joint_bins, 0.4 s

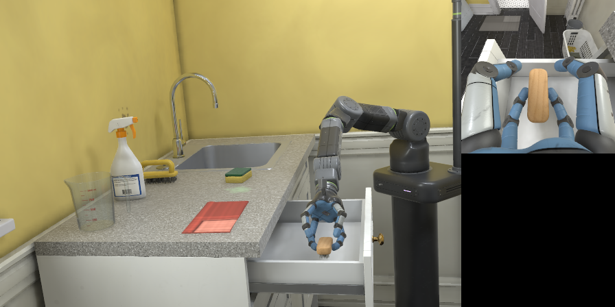R joints 6 70 54 63 130 -13 -49, 756 372 862, 59 60 -54, 23 -77 -59, 62, tips 0 -47 147, 47 0 146, 2 31 148, -30 -2 147. Camera 1607 1421 1393, -49 -85 -20, -85 51 -9

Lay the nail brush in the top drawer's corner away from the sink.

122 137 129 117 126 127 125 79 128 128 128 128 128 128 128 128 128 128 128 128
